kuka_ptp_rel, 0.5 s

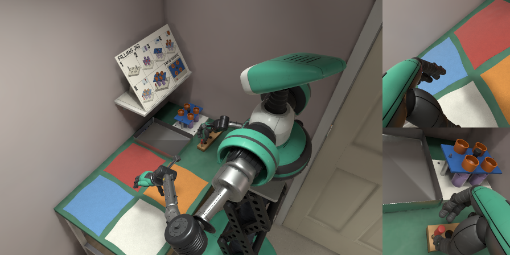R joints -19 16 -14 116 -15 -62 65, 379 -196 97, 15 22 -96, 81 -58 -1, 29, tips 15 25 124, 24 69 126, 6 69 125, -10 40 66, -21 39 60. L joints 29 82 -61 129 29 -51 67, 378 277 204, 0 0 -100, -100 0 0, 96, tips 15 12 123, 21 -106 124, 4 -106 125, -13 -107 122, -28 -104 102. Torso joints 441. Base. Camera -124 797 1273, 36 -62 -70, -86 -51 1

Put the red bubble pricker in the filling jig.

R: PTP_REL {A1 -0.74, A2 -0.25, A3 0.46, A4 -3.24, A5 0.27, A6 5.19, A7 1.35}
R: GRIP(30.3)
L: PTP_REL {A1 -0.01, A2 0.03, A3 0.00, A4 0.05, A5 -0.04, A6 -0.01, A7 0.05}
